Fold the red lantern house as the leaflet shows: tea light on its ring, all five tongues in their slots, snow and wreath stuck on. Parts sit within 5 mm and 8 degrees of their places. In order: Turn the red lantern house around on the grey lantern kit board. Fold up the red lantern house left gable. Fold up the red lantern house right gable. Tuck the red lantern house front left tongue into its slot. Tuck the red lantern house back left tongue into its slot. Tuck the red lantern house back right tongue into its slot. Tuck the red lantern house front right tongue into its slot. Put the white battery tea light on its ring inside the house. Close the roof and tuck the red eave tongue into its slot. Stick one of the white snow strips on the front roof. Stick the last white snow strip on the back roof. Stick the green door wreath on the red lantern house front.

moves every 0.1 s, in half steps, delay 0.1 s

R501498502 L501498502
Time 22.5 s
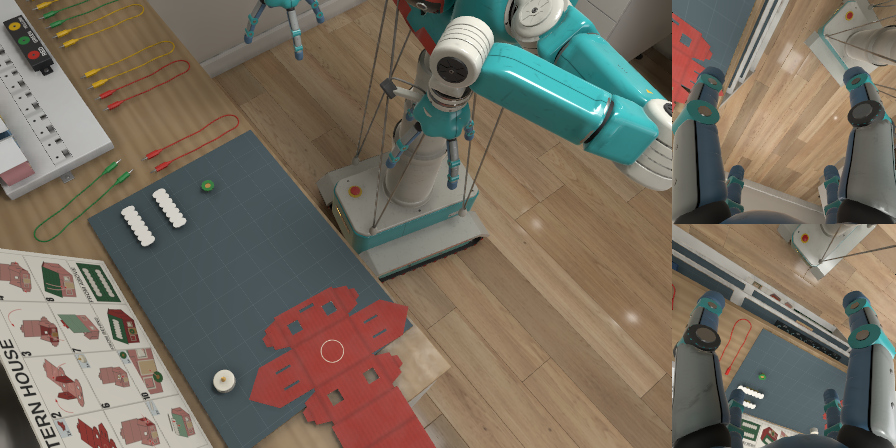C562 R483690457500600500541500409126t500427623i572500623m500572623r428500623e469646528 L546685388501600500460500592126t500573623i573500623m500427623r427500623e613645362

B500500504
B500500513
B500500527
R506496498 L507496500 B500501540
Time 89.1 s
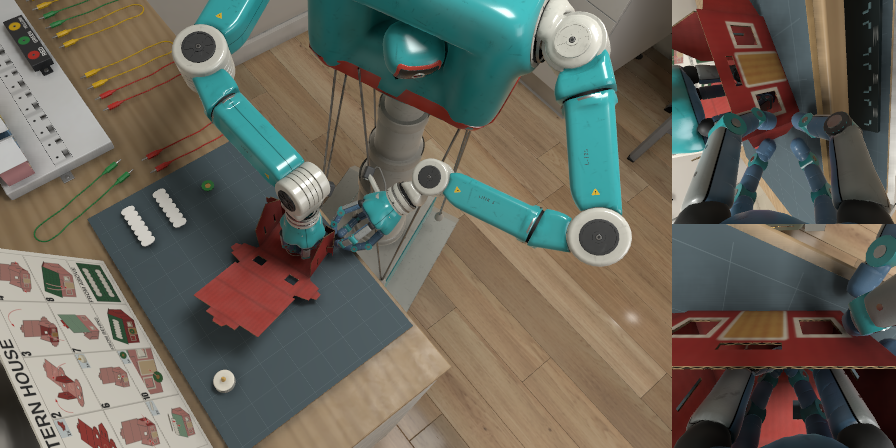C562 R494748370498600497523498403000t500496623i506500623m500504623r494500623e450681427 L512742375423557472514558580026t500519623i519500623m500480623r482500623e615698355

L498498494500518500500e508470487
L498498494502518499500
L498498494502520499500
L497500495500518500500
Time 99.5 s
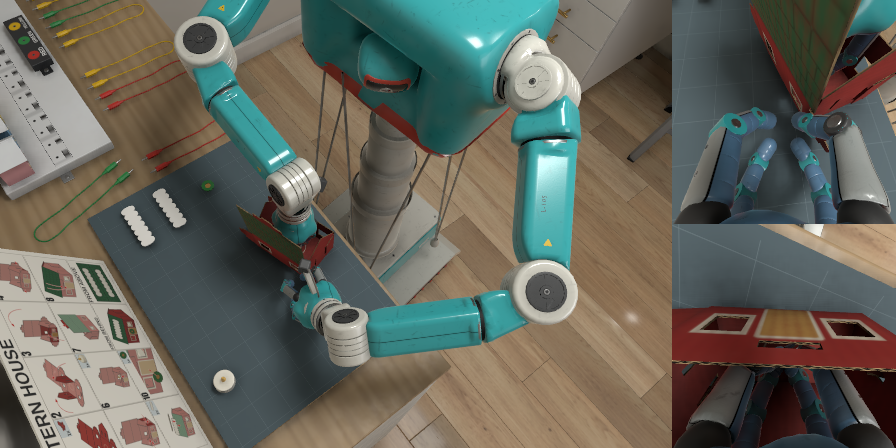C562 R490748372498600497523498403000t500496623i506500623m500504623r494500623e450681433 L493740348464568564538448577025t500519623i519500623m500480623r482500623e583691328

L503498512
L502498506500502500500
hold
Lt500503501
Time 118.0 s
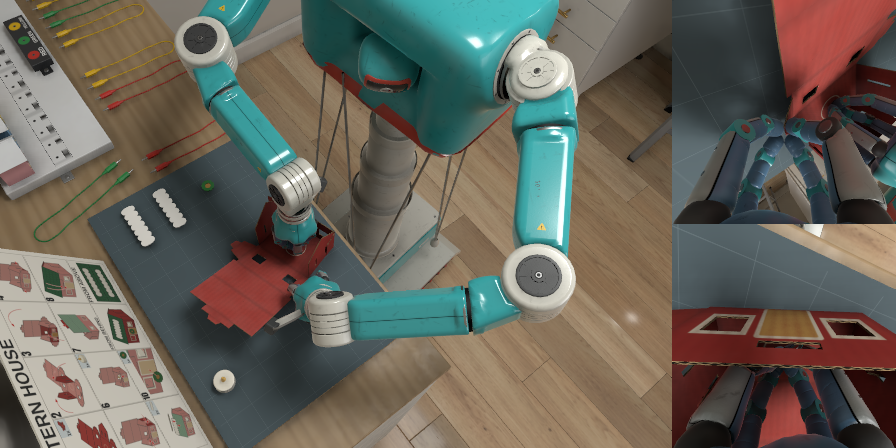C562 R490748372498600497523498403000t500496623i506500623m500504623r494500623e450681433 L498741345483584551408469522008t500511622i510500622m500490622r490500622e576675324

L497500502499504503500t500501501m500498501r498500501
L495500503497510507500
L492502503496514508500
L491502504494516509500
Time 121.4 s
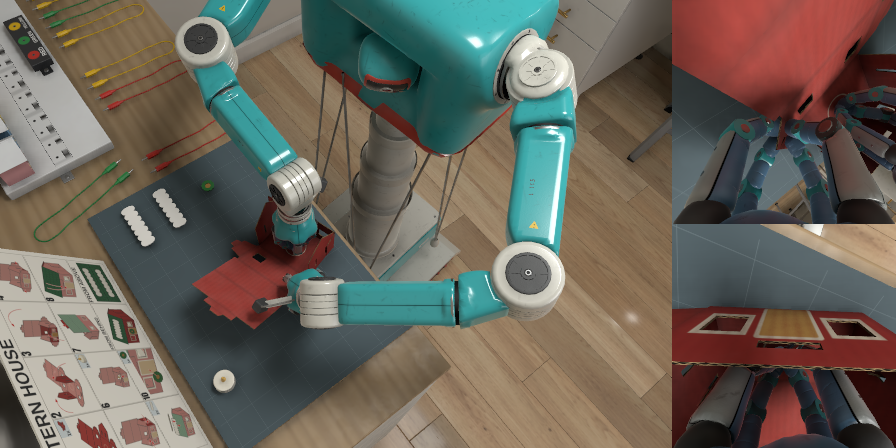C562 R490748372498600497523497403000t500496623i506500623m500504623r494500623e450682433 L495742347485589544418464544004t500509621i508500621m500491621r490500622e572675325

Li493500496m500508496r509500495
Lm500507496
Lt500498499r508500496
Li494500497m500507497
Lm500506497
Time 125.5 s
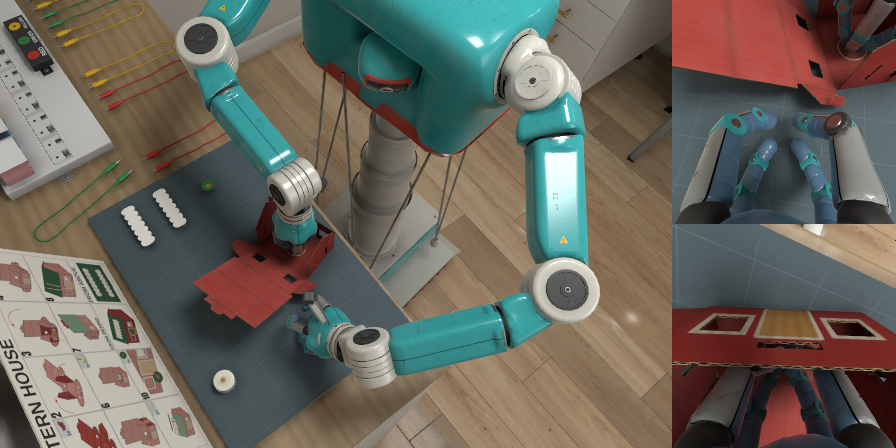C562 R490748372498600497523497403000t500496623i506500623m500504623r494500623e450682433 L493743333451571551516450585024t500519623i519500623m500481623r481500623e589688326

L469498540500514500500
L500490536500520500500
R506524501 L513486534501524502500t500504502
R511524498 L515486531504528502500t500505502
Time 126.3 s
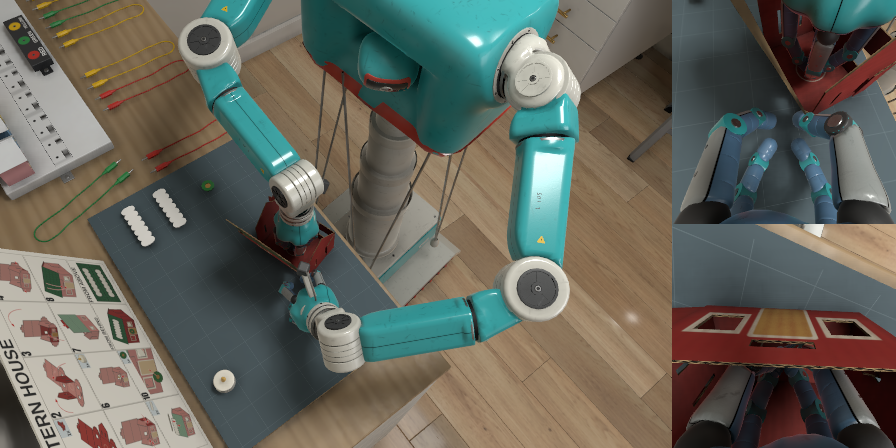C562 R491748371497600497523498403000t500496623i506500623m500504623r494500623e452682432 L493741347469568566544449574026t500520623i519500623m500481623r481500623e580690328

R519524492 L514504500506532501500
R517524493 L508502504506536501500
R516524494 L503502508508536502500
R515524497 L502502511513532501500
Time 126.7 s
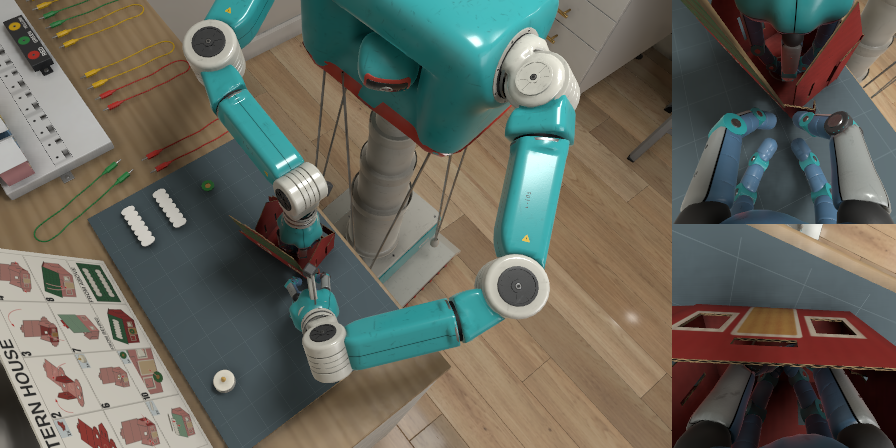C562 R492748370497600497523498403000t500496623i506500623m500504623r494500623e454682431 L496741348485565574561447559026t500520624i519500623m500481623r481500623e573692329

L502502511514524500500t500500501
L502500511513518501500t500499500
L504500509
L504500507503502501500
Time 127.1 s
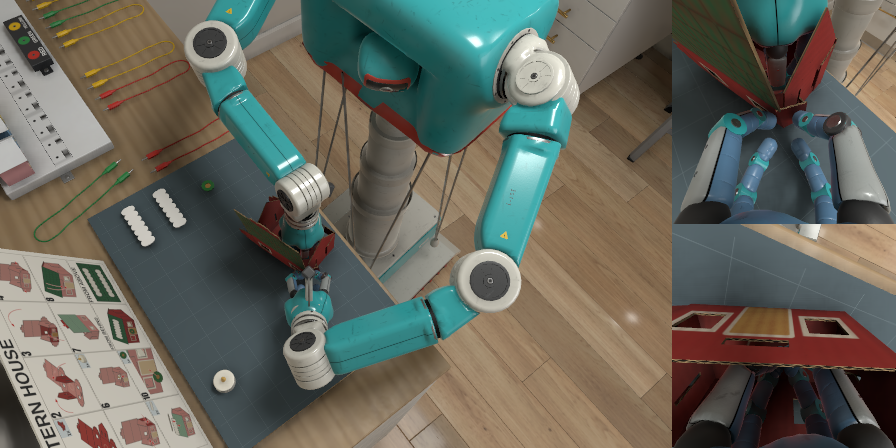C562 R493748370497600497523498403000t500497623i506500623m500504623r494500623e454682430 L497742350498558581570443543025t500520624i519500623m500481623r481500623e564694332

L505500504
L505500504
L504500502500494500500
L503498501500492500500
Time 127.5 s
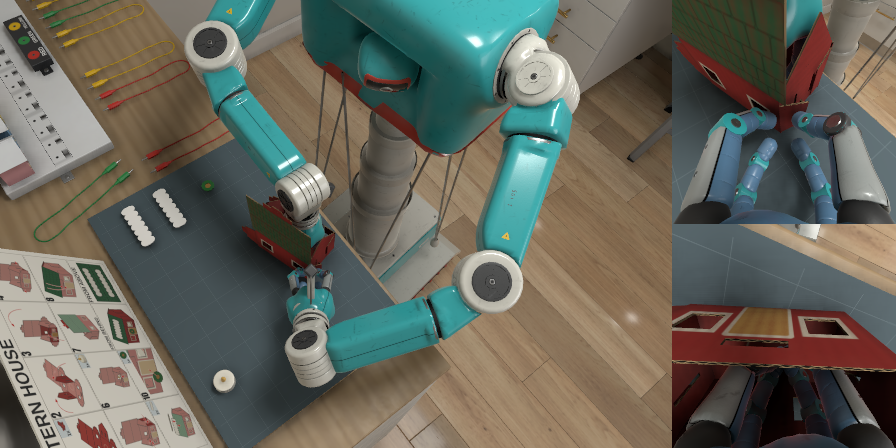C562 R493748370498600497523498403000t500497623i506500623m500504623r494500623e454682430 L497742351497558582570442543025t500519623i519500623m500481623r481500623e565694332

L502498496500500500500
L500500493500510500500i501500500
L498500494500510500500
hold
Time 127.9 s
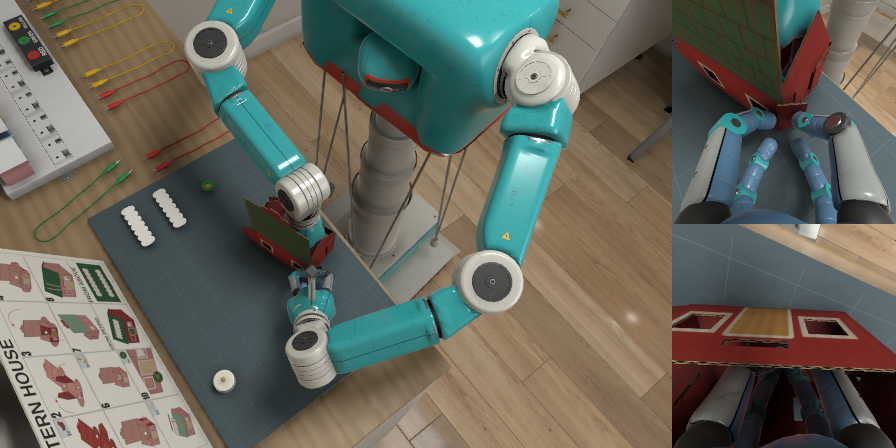C562 R493748370498600497523497403000t500497623i506500623m500504623r494500623e454682430 L497742351499558582570442541025t500519623i519500623m500481623r481500623e564694332

L500500500500498500500t500500499
L501500504
L501498504500498500500
Li500500501
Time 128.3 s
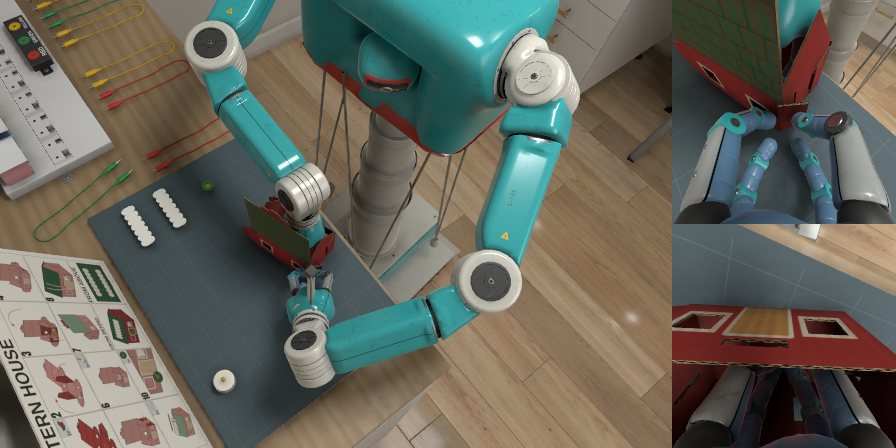C562 R493748370498600497523497403000t500497623i506500623m500504623r494500623e454682430 L497742351498558582570442542024t500519622i519500623m500481623r481500623e564694332

hold
Lt500499500i497500499m500503499r504500499
Lt500498499i495500498m500505498r505500498
L499500498r505500498
L498498497500502500500m500503499
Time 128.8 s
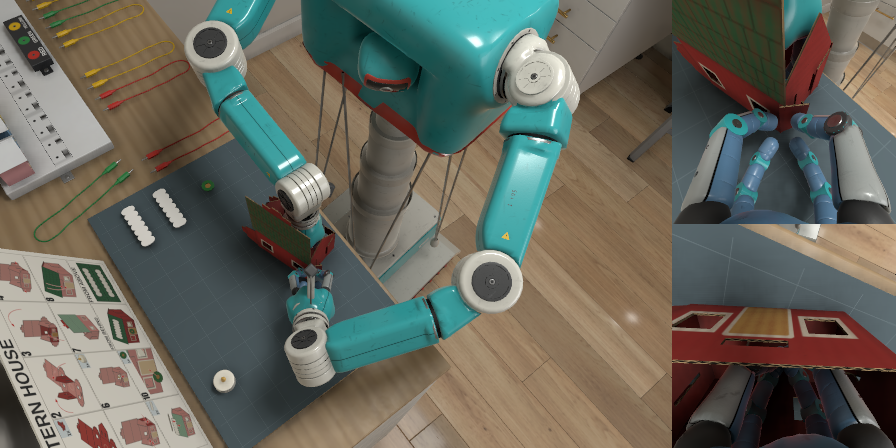C562 R493748370498600497523498403000t500497623i506500623m500504623r494500623e454682430 L497742351498558582570443542020t500518622i516500622m500484622r484500622e565694332

L499498498500496500500t500499500
L503500501500486500500e524498489
L506500501500484500500
L503498501502486499500
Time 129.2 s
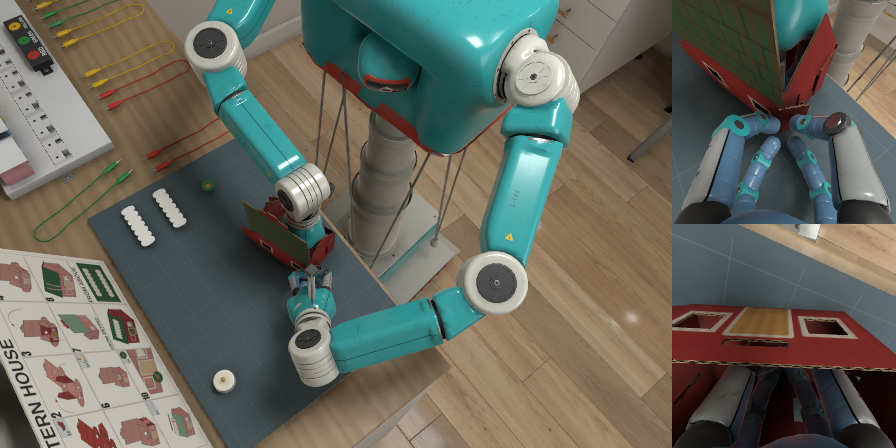C562 R493748370498600497523498403000t500497623i506500623m500504623r494500623e454682430 L497742351493558581567443546017t500516621i514500621m500486621r486500621e566694331

L500498500502490499500t500501501i501500501m500499501r499500501
Li502500501m500498501r498500501
Li503500501m500498501
Lt500502501m500498501r498500501
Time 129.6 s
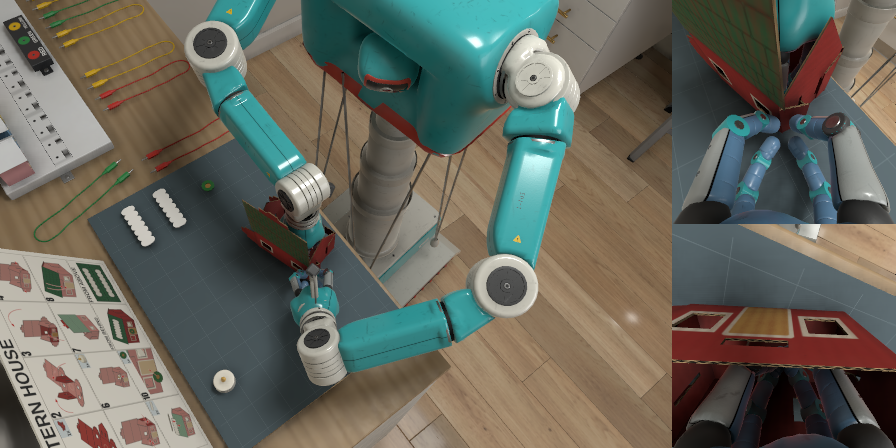C562 R493748370498600497523498403000t500497623i506500623m500504623r494500623e454682430 L497742352489557581564442550018t500516622i515500622m500485622r485500622e570694330

Lm500498501
Lt500503501i503500501m500497501r497500501
L503500501500496500500m500497501r497500501
L503500501500490500500t500504502
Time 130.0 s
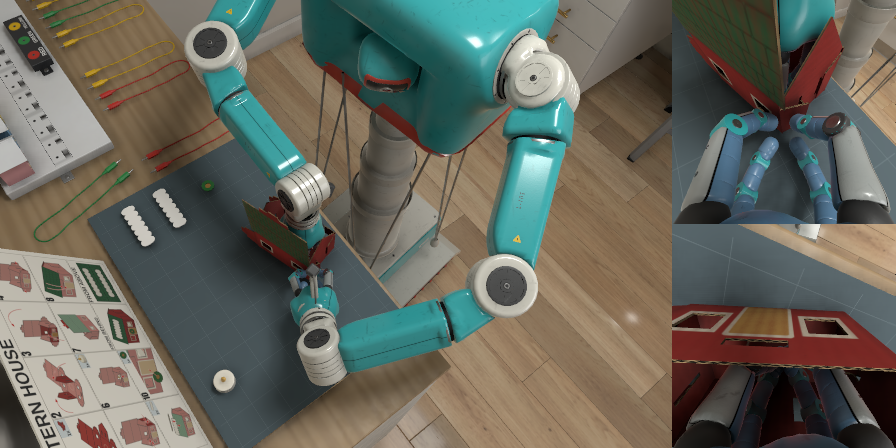C562 R493748370498600497523498403000t500497623i506500623m500504623r494500623e454682430 L497742352489557581564442550021t500517622i518500623m500483623r483500623e570694330

L503498501500490500500
L500498500
hold
hold
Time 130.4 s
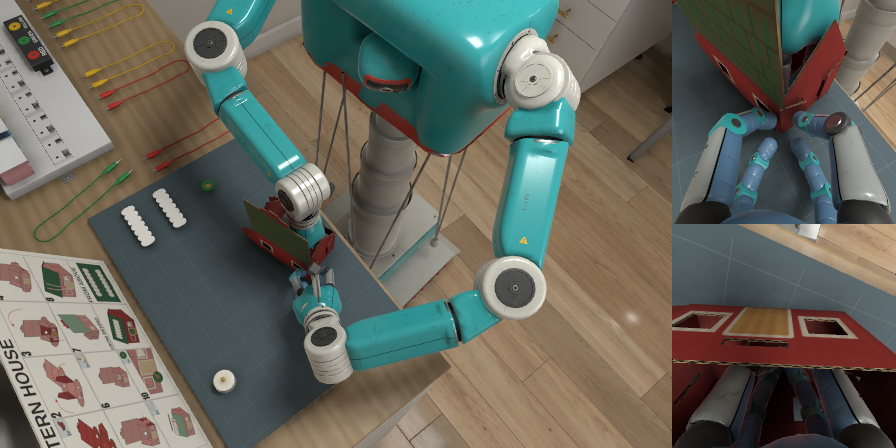C562 R493748370498600497523498403000t500497623i506500623m500504623r494500623e454682430 L497742352485558580562442553025t500520624i519500623m500481623r481500623e573694330

R502498499500500500500
Lt500501500
R499500498
Lt500500499
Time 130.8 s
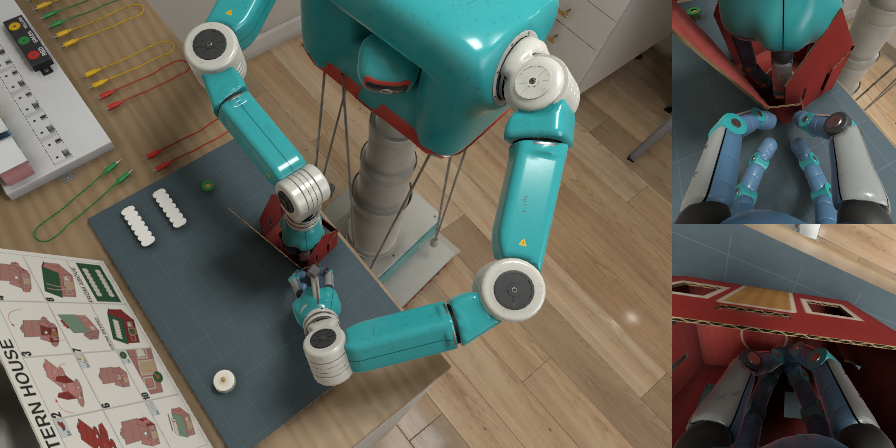C562 R493748369498600497523498403000t500496623i506500623m500504623r494500623e454682430 L497742351485557580562442553026t500520624i519500623m500481623r481500623e573694330

hold
Lt500499500
R501504502 L501498502500496500500t500499500
R505516504502500499500 L503496505500488500500
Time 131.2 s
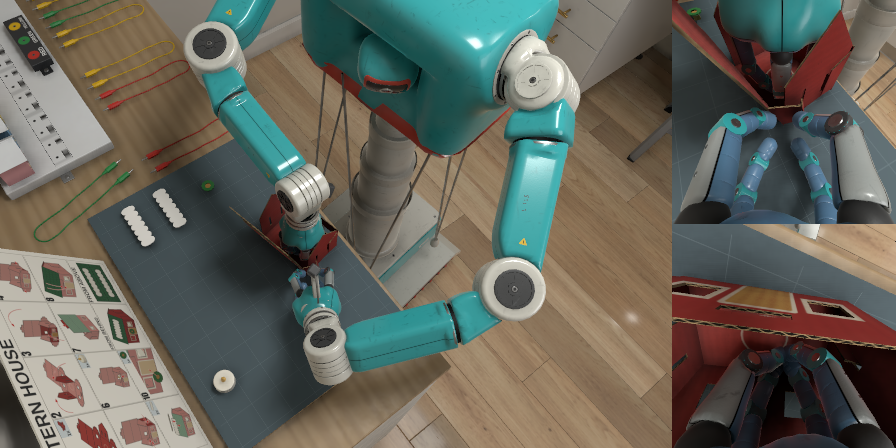C562 R493748369498600497523497403000t500496623i506500623m500504623r494500623e454682430 L497742352485557580562442553025t500520623i519500623m500481623r481500623e573694330

R506524506 L505496504500486500500
L504496502501490502500i501500500
hold
L500498500500500500500
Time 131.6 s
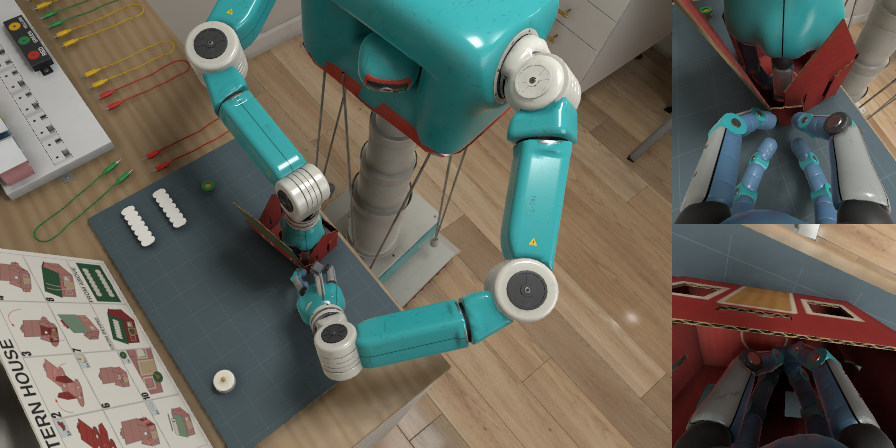C562 R493748369498600497523497403000t500497623i506500623m500504623r494500623e455682430 L498741352478557579557442558024t500519623i519500623m500481623r481500623e578695329

hold
L500500500500498500500
L501500502500490500500
L503498501500484500500
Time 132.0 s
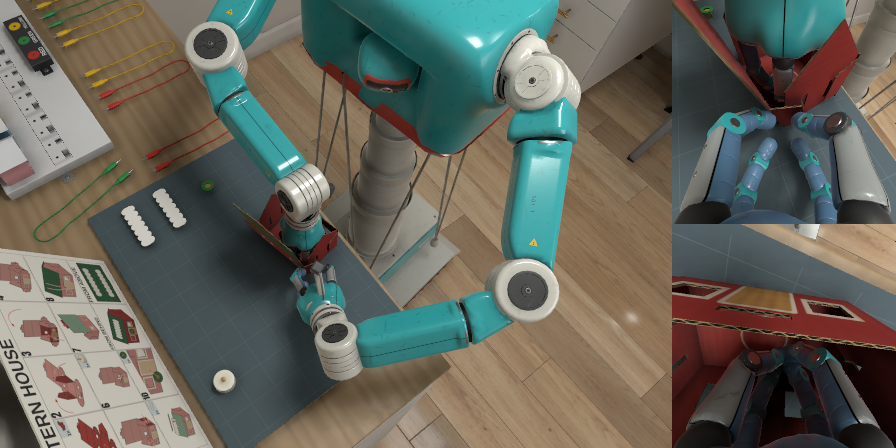C562 R493748369498600497523497403000t500497623i506500623m500504623r494500623e455682430 L498741352477557579556442559024t500519623i520500623m500481623r481500623e578695329

L503498501500486500500
L503498501500490500500t500501501i499500500
L501500502500492500500
L501500502500494500500
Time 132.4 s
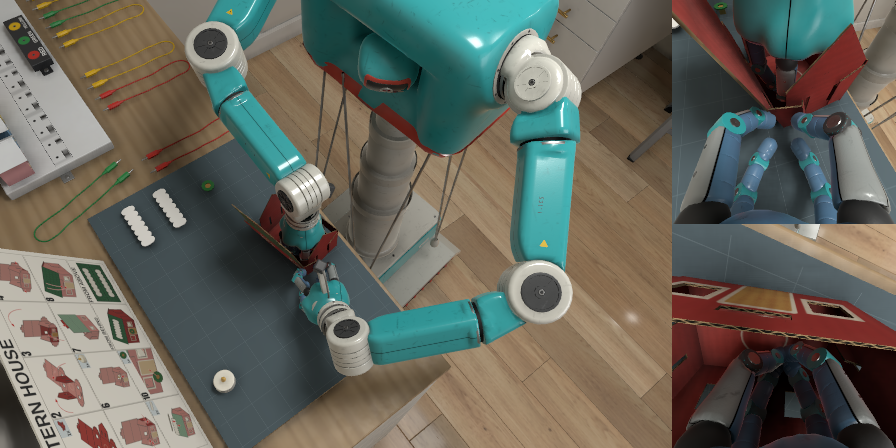C562 R493748369498600497523497403000t500497623i506500623m500504623r494500623e455682430 L498741353469558576550442564024t500518623i519500623m500481623r481500623e583695329

Lt500502501
hold
hold
R506524506 L499500503t500503501
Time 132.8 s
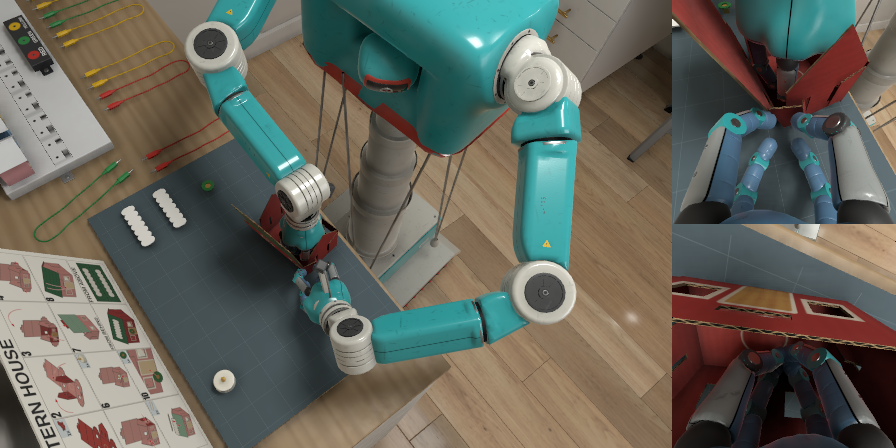C562 R493748369498600497523497403000t500497623i506500623m500504623r494500623e454682430 L498741353468558575549442565024t500518623i519500623m500481623r481500623e584695329

L499500506
hold
hold
Li501500500
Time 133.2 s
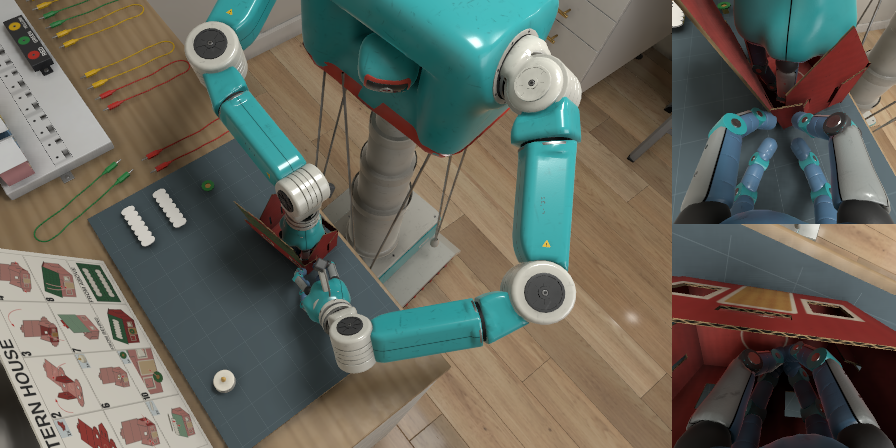C562 R493748369498600497523497403000t500497623i506500623m500504623r494500623e454682430 L498741353468558575549442565025t500519623i519500623m500481623r481500623e584695329

hold
R508524504
hold
L499498503
Lt500503500
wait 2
Li501500501
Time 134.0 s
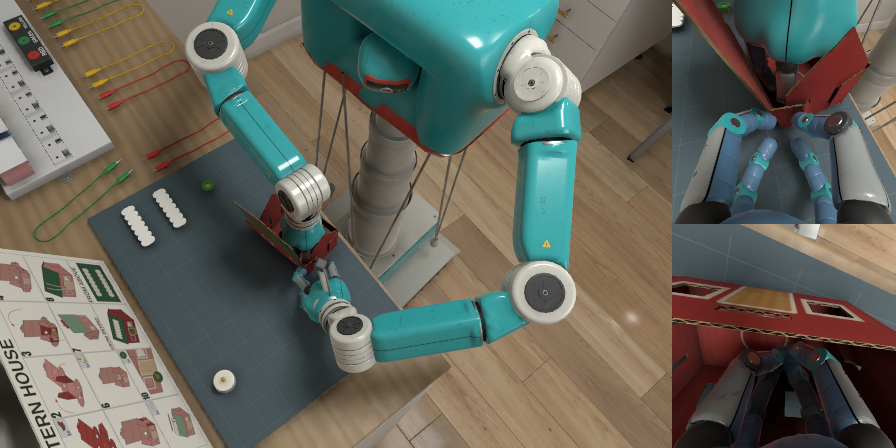C562 R493748369498600497523498403000t500497623i506500623m500504623r494500623e455682430 L498741353468558575549442565025t500519622i519500623m500481623r481500623e584695329

L499498503
R509524503 Lt500502502
L499498506
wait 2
R509522503 L497500507
L497500509
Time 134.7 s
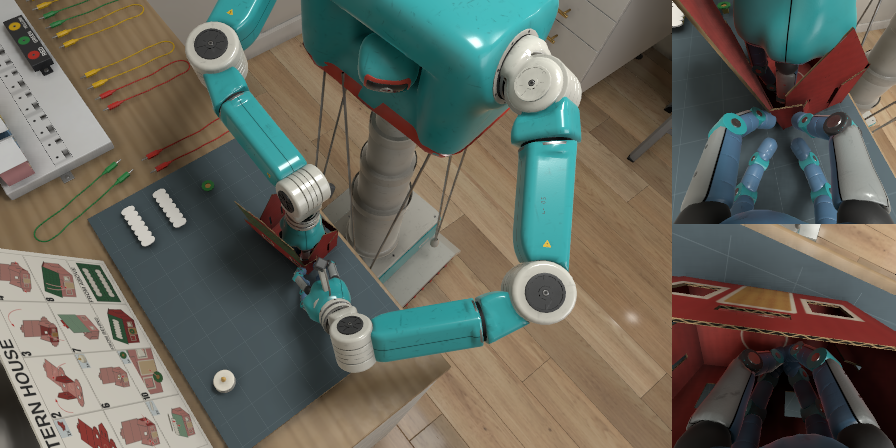C562 R493748369497600497523498403000t500497623i506500623m500504623r494500623e455682430 L498741353468558575549442565024t500519623i519500623m500481623r481500623e584695329

R509520503 Lt500503501
hold
hold
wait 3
Lt500504502
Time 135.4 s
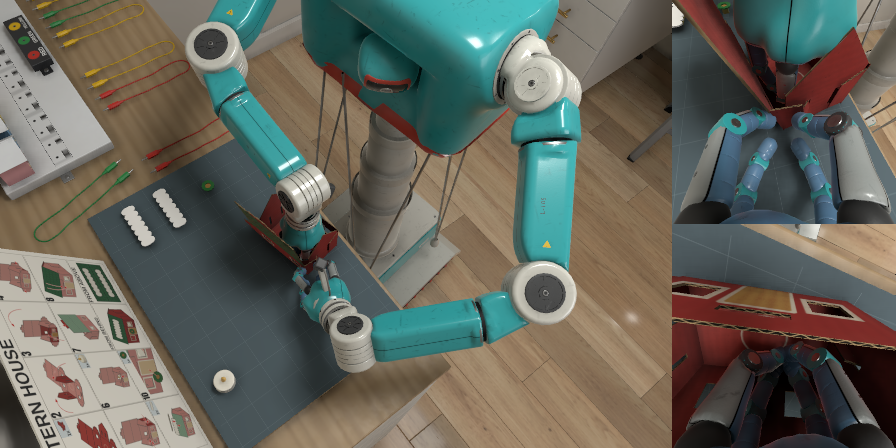C562 R493748369497600497523498403000t500496623i506500623m500504623r494500623e455682430 L498741353468558575549442565024t500519623i519500623m500481623r481500623e584695329

hold
hold
L498498501501508502500
R509518503 L501496494501518502500
L497496492500526500500
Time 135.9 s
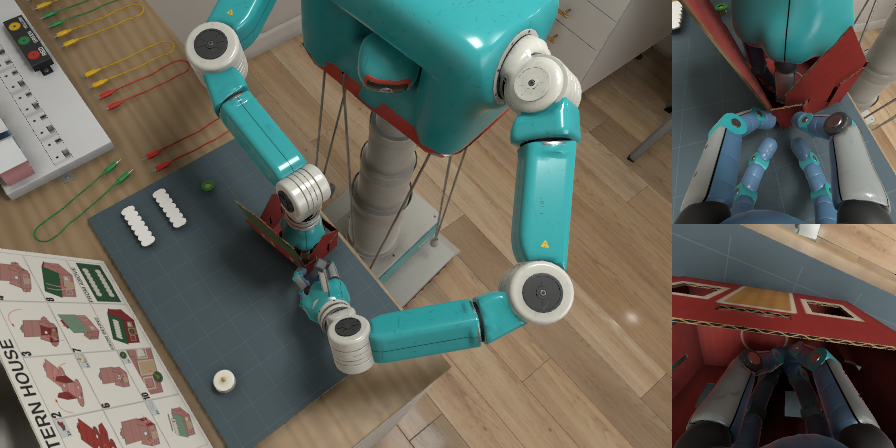C562 R493748369498600497523498403000t500497623i506500623m500504623r494500623e455682430 L498741353472557577553442562026t500521624i520500623m500481623r481500623e582695329

L494498492499530498500i499500500
L492500496500534500500t500500501
L490500499500538500500t500499500
L488498501500540500500
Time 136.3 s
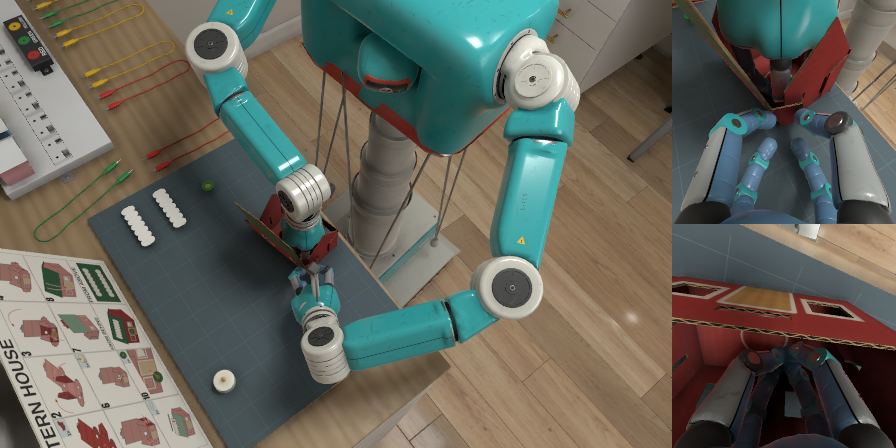C562 R493748369498600497523498403000t500496623i506500623m500504623r494500623e455682430 L497741352489557581565442549028t500522625i519500624m500481623r481500623e572695330

L488498501500538500500t500498499
L493498500500524500500t500498499i501500500
L498498501t500498499
hold
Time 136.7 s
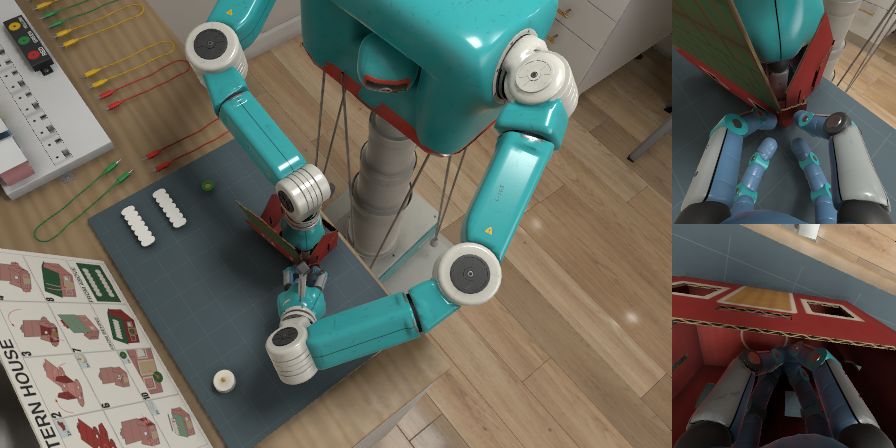C562 R493748369498600497523498403000t500497623i506500623m500504623r494500623e455682430 L495741352508557582574442534026t500520624i518500623m500481623r481500623e557693335

Lt500499499i501500500
L500498500500500500500
Li501500500
hold
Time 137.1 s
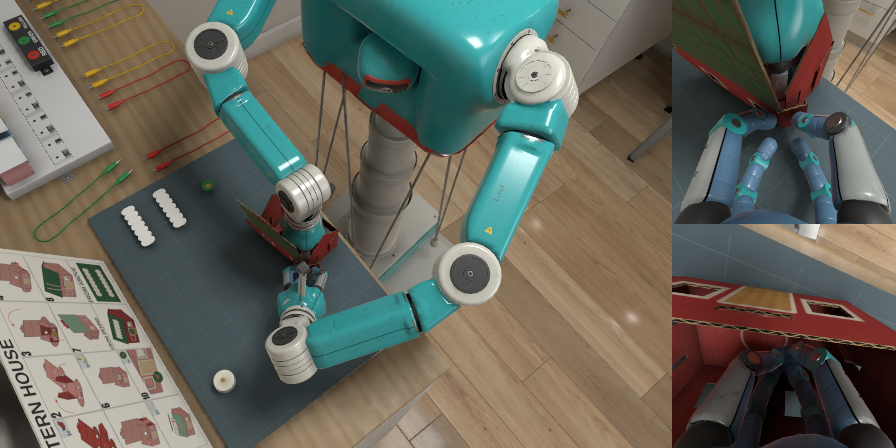C562 R493748369498600497523498403000t500496623i506500623m500504623r494500623e455682430 L495741352508557582574442534024t500519623i519500623m500481623r481500623e557693335

R509518503502502499500 L502498499
R512518507502506499500
R512520511502510496500 Li501500500
R514518514502512496500
